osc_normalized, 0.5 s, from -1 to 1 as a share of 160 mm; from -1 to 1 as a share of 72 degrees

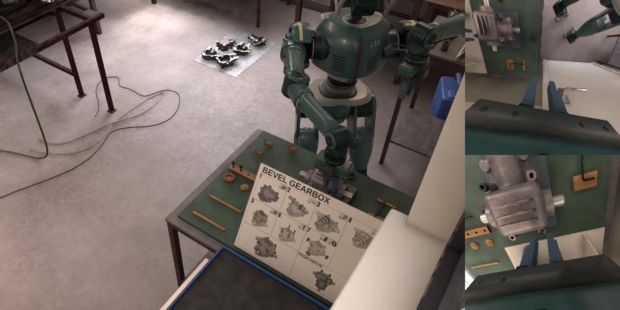R 642 -161 1035, 0 1 -100, 59 81 1, 19. L 448 81 1260, 0 -1 -100, -70 71 -1, 22. Base. Camera 1663 -472 2157, -72 0 -69, 1 100 -1

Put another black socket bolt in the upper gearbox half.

[-0.310, -0.390, 0.085, 0.000, 0.000, 0.000, 0.54, 0.000, 0.000, 0.000, 0.000, 0.000, 0.000, 0.60, 0.000, 0.000, 0.000]
